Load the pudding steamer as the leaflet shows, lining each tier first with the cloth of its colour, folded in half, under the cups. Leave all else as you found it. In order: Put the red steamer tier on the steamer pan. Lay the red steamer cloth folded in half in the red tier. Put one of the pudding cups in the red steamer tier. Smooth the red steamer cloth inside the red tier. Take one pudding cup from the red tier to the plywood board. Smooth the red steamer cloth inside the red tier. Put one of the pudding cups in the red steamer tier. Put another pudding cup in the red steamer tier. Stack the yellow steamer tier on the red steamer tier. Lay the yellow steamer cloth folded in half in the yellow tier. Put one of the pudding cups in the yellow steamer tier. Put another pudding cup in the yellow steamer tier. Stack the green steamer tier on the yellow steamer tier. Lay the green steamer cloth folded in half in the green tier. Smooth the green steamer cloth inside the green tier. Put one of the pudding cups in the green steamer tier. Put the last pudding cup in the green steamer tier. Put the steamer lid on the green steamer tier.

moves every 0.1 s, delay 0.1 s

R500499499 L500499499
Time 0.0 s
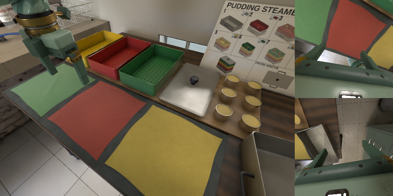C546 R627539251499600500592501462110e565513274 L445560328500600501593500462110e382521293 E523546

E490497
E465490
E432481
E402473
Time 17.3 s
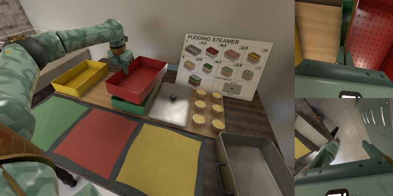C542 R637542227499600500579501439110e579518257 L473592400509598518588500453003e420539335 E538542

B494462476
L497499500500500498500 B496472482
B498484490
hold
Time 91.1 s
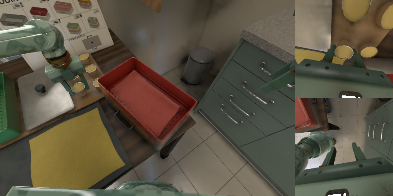C557 R580568305488598513573500569051e637530248 L434610330509598485585500553050e383541283 E502557

L500510500
L500510499
hold
L500501500
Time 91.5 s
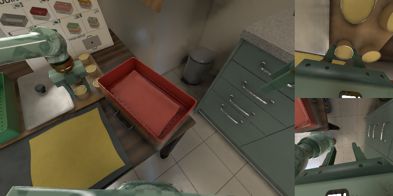C557 R580568305488598513573500569051e637530248 L434615330509598485585500553050e383543284 E502557

L500499500
hold
L500499499500500500515
hold
hold
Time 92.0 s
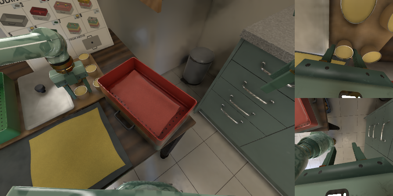C557 R580568305488598513573500569051e637530248 L434615330509598485585500553065e383543284 E502557

L500500500
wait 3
R500497499 L500497499
R500491499e499496500 L500490500e500497497
R500483499501500500500e499490499 L500482500501500500500e501491495
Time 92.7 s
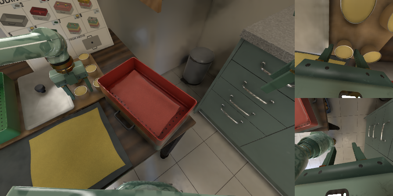C557 R580567304488598513573500569051e637530248 L434615330509598485585500553065e383543284 E502557

R500477498e498486499 L500476499e502484494
R500474498e498483500 L499474499e503480495
R500476499e497481500 L500477499e504480496
R500478500e498480499 L500479500e504481496
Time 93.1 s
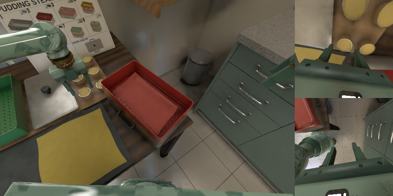C557 R581566308488598514573499569051e636532252 L434613334509599486585500553065e384545286 E502557

R500479500e498480499 L500479500e504481497
R499480499e498482499 L500480500e504482497
R500480500e498482500 L500480499e504482497
R500482501e498482499 L500482500e504483497
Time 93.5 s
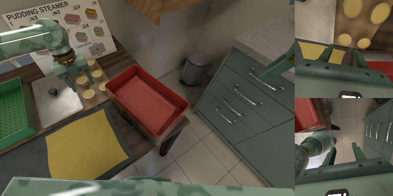C557 R581566312488598514573499569051e635533255 L434613338509599486585500553065e386546288 E502557

R500487500e498484499 L500487500e505486498
R500494500499500500500 Le504493499
L500499499500500500500
hold
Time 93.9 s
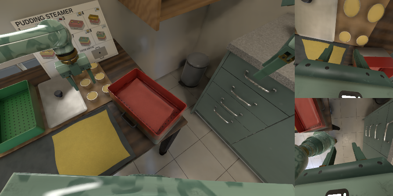C557 R581568316488598513573500569051e634535258 L434616342509599486585500553065e388548291 E502557

L500498501500500500500
hold
L500498499500500500497
R494501498500497499500 L500497499500502500497
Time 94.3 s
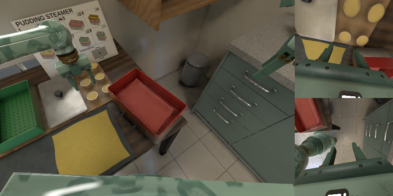C557 R581568316488598513573500569051e634535258 L434616342509598485585500553065e388548290 E502557

R486504497499494498496 L499495500501504500500
R478508494499490497500 L499492500502506501500
R471510492498486497500 L499489500502508501495
R467511491498484496500 L500488500502509501500
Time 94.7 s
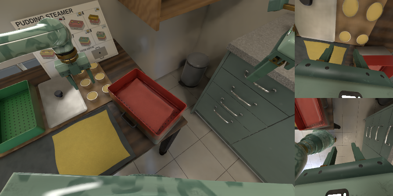C557 R575570314490599511566499575047e633535262 L434614342508599486588500548062e388547290 E502557

R466511492498484496496 L500488500502509501497
R467511492498484496500 L499488500502509501500
R467510491498484496500 L499488500502510500500
R467511491498484496500 L500488500502510500500
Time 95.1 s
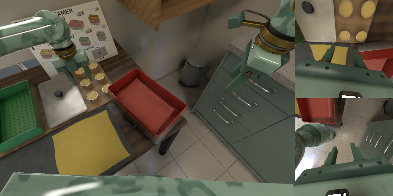C557 R560576311494600505546498589043e625536274 L434609342504599489593500536054e387545290 E502557

R467511492498485496496 L500489500502509501494
R470511492498485497500e475509525 L505491499502511501500
R473511493499484499500 L511494497502513500497
R476512493499483500500 L517496495502514500500
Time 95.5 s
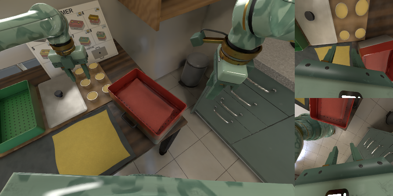C557 R546581308500600501523499597039e615538287 L434604342502600491598500520048e387543290 E502557

R477512493500484500496 L520499494501515500497
R478512494500484500500 L521500495501516499500
R478512494500483500500 L521500495501516499497
R478512493500484501500 L521499494501516500500
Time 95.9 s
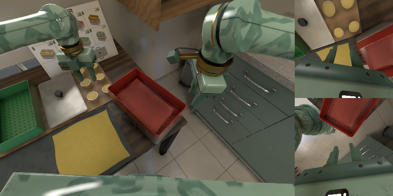C557 R536587305501600500498500600035e606543294 L443604340501600493600499497042e390544293 E502557

R478512494500484501496 L522499494502516500496
R478512494500483500500 L522499494502516499500
R477512493501483500500 L522499494501516499497
R477513493500484501500e478519506 L521500495501516499500
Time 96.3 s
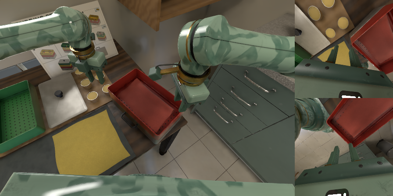C557 R526592303500600500472500596031e596549298 L452604337500600496596499472035e394545296 E502557

R479513494500484501496e478520505 L522500495502517499497
R479512494501484500500e478518504 L522499494502516500500
R478512494500484500500 L521499494501516500496
R478513494500484500500 L521500494501516499500
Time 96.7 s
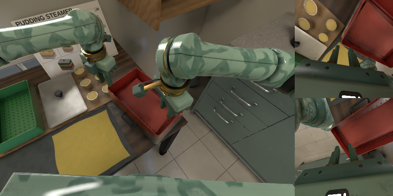C557 R516598300500600501449500586027e586557301 L462603335499600498586500449029e399546299 E502557

R479514494500484500497 L521503495501515499500
R484520495500488501500 L516512496501511499500
R490529497500493501500 L510524497501507500500
R496533498e497534485 L505530498
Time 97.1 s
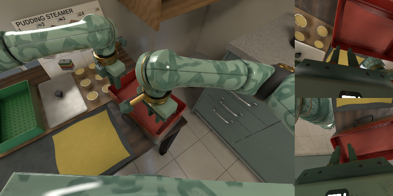C557 R507606298501600500431500572024e577565301 L471606333500600500573500432025e405550302 E502557

R499533499 L501532499500501500500
R500528499501500500500 L500527499
R500520499 L500519499
R500511500 L500511500
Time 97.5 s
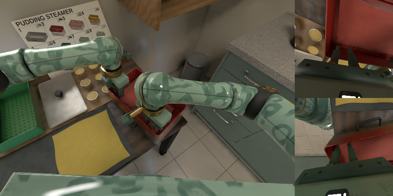C557 R506620297501600500429500571024e576578294 L472619333500600499571500429025e407558301 E502557

hold
hold
hold
R500501499 L500501499
R500503500 L500503500
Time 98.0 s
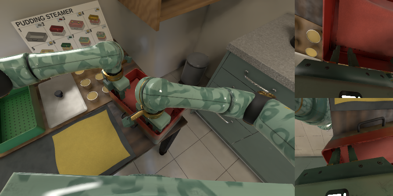C557 R506623298500600500429500571024e576580293 L472622333500600500571500429025e407560300 E502557

R500505500 L500505500
R500506500 L501506500
R500507500 L501506500
R500507500 L500506500
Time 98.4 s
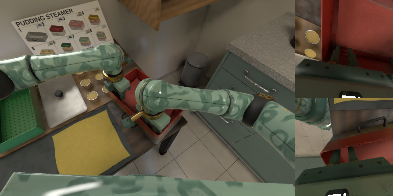C557 R506625298501600500429500571024e576582292 L472625333500600500571500429025e408561300 E502557

R500506500 L500506500
R500505500 L500506500
R500503499 L500504499
R500502499 L500503499
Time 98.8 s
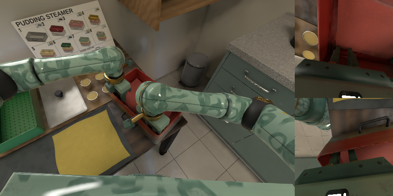C557 R506628298501600500429500571024e576584290 L472627333500600500571500429025e408563300 E502557

L500501500
hold
hold
R500501500500500500496 L501500499500500500495
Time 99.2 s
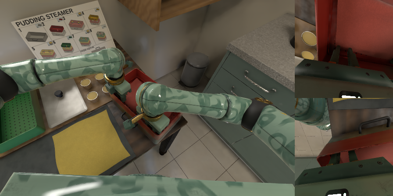C557 R506628298500600501429500571024e576584290 L472628333500600500571500429025e408563300 E502557

R499501501500500500490 L501500498500500500490
R498501501e498504497 L502500498
R498501501500500500496 L502500498500500500495
R498501502
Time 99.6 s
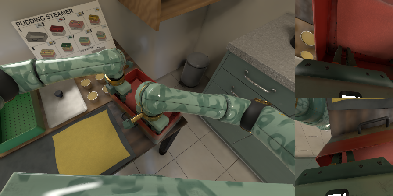C557 R505628299500600501429500571010e576585290 L473628333500600500571500429009e409563300 E502557

R499501502500500500497 L501500498500500500497
R499501501 L502500498
R499501501500500500495 L502499498
R499501501 L502499498
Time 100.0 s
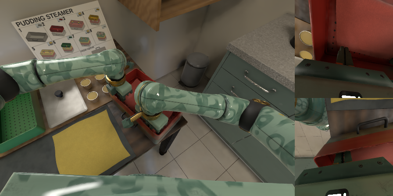C557 R505628299500600501429500571000e575585290 L474628332500600500571500429002e409563300 E502557

R499501501 L501500499
hold
hold
hold
R500498500 L500496500
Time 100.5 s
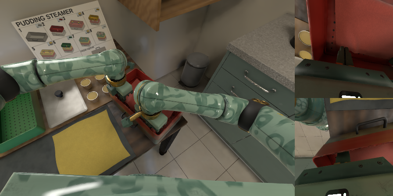C557 R504628300500600501429500571000e575585290 L474628332500600500571500429002e409563300 E502557

R501494500 L500493500
R501489501 L501489500500500500495
R501486501 L501486500
R501485501 L501484500
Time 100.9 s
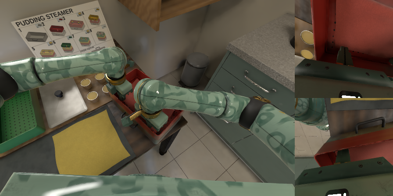C557 R504626300500600501429500571000e575583291 L474626332500600500571500429000e409562300 E502557

R501485501 L500484500e498495501
R501486500 L500486500e498496501
R501488500 L500489500500500500500
R501491500 L501491500
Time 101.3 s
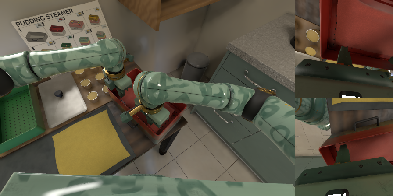C557 R505619300500600501429500571000e575578295 L474619332500600500571500429000e408559301 E502557

R501493500 L501493500
L500496500
hold
hold
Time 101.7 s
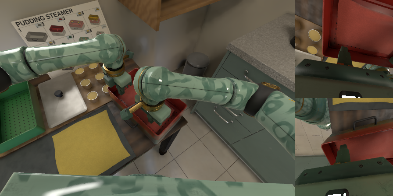C557 R505616300500600501429500571000e576575296 L474616332500600500571500429000e408557302 E502557

hold
R502497500500504500500 L501497501500496500500
R505494501500508500510 L501495504500492500510
R508492503500512500508 L502492506500488500508
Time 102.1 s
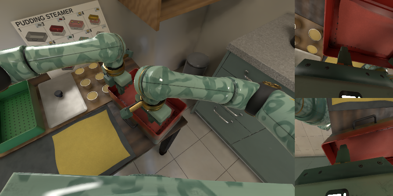C557 R506615300500600501432500573000e576574296 L475615333500600500574500432000e408556302 E502557

R510490503500516500500e510491502 L503490508500485500508
R511489503500517500500 L503489509500483500500
R510490503500517500513 L503490508500483500509
R508494503500517500500 L502493507501483500500
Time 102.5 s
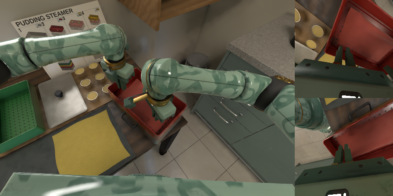C557 R510611302500600501451499587006e580570298 L476611336500600500588500452020e410553304 E502557

R505496503500517500521 L502496504501483500509
R503498503500517500500 L503498502500483500500
R502499503500517500510 L503499502500483500510
R502500502500517500500e502499500 L503500502500483500500
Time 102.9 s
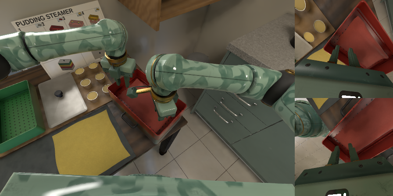C557 R512610304500600501476499597038e583566299 L477609338500600500597500476038e412550305 E502557

R502500502500517500510 L503500502500483500510
R502500503500517500500 L503500502500483500500
R503499503500517500510 L503499502500483500510
R503499503500517500500 L503499502500483500500
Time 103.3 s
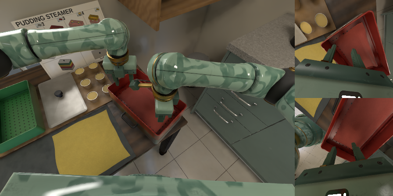C557 R513610305500600501503499600058e584564299 L478610339500600500600500503058e413548306 E502557

R502500502500517500510 L503500502500483500510
R502500502500517500500 L503500501500483500500
R502499503500517500509 L503499501501483500510
R502499503500517500500e501498500 L502499502501483500500
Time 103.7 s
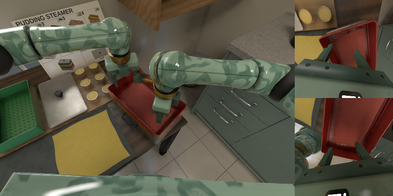C557 R514610306500600501529499596077e586562299 L479610340500600500596500529078e415547307 E502557

R502500502500517500510 L502500502500483500510
R502500502500517500500 L503500502500483500500
R503499503500517500510 L503499502500483500509
R503499503500517500500 L503499502500483500500
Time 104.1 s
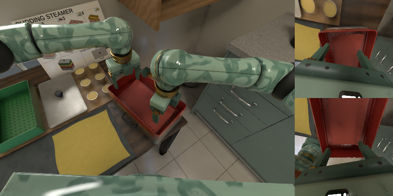C557 R515610308500600501553499585097e586560300 L481610341500600500585500553097e416545307 E502557

R502502502500516500503 L503501501500484500503
R501510501500511500500 L502509501500488500500
R501518501500506500500 L502518501500493500500
R501522501500503500500e500519494 L502523501e504517499
